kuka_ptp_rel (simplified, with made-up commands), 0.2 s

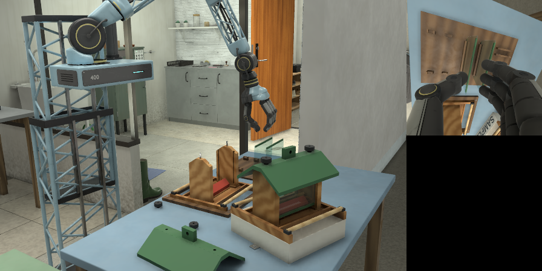R joints -63 52 -15 107 34 11 5, 520 525 196, 21 13 -97, 93 27 24, 23, tips 0 -25 176, 30 22 178, 0 22 178, -30 22 178. Torso joints 737. Base. Camera 1483 -933 609, -65 72 -25, 75 66 -3

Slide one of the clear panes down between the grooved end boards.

PTP_REL {A1 -3.04, A2 3.32, A3 -3.90, A4 -5.52, A5 0.21, A6 8.29, A7 6.24}
